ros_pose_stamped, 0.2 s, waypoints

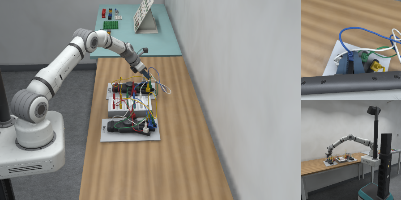R 653 556 91, 56 13 -82, 23 -97 0, 11. Base. Camera 247 -1302 1051, 19 84 -51, 98 -22 1
pose: {position: {x: 0.6535, y: 0.5560, z: 0.0914}, orientation: {x: -0.947, y: -0.113, z: -0.299, w: 0.034}}
gripper: {position: 0.0107}
base: {forward: 0.0000, left: 0.0000, turn_left: 0.000}

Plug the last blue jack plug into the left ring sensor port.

pose: {position: {x: 0.6536, y: 0.5561, z: 0.0861}, orientation: {x: -0.947, y: -0.113, z: -0.299, w: 0.034}}
gripper: {position: 0.0003}
